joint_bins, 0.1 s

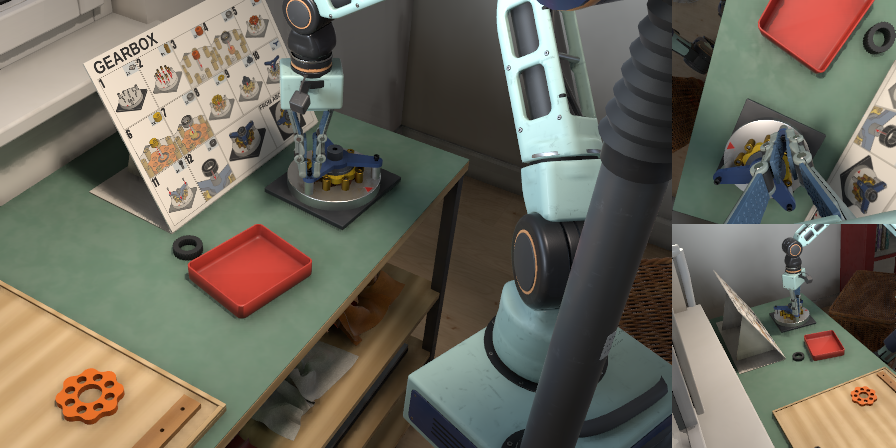R joints 31 41 38 92 -29 56 -130, 563 -42 91, 0 0 -100, 56 83 0, 8. Torso joints 271. Base. Camera -346 660 903, 59 -50 -63, -62 -78 4

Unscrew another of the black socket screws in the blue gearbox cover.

128 128 128 128 128 128 128 43 128 128 128 128
